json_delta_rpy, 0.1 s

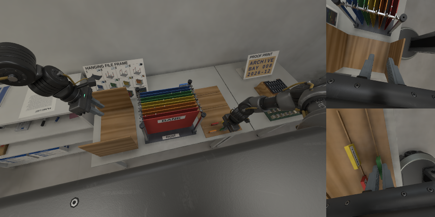R 352 -505 27, 0 0 -100, -100 -1 0, 8. L 448 198 376, -1 -34 -94, -100 2 0, 31. Base. Head -12 59. Camera 116 -14 857, 50 -11 -86, -21 -98 0

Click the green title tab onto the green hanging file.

{"right": {"position": {"x": -0.1, "y": 0.0, "z": 4.2}, "grip": 0.00}}
